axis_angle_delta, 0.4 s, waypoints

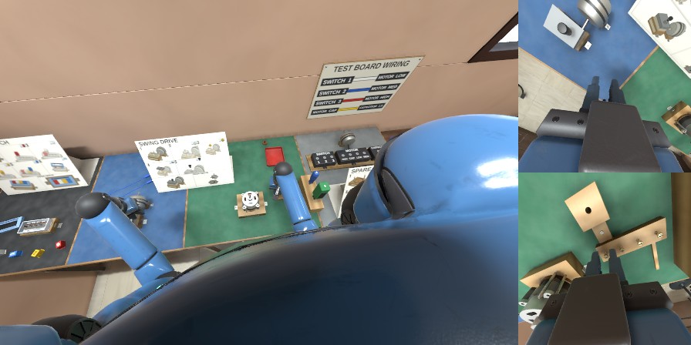R 378 -251 898, 0 1 -100, -50 -87 -1, 18. L 461 354 1048, 20 5 -98, 21 -98 0, 22. Base. Camera 90 -25 1740, 45 -19 -87, -39 -92 0

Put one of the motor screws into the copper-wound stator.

right position: -0.1 -0.1 -1.6; rotation: -0.15 -0.98 0.13 0.1
left position: 0.0 0.0 0.0; rotation: 0.91 -0.42 0.03 0.3
base: 0.0 0.0 0.0
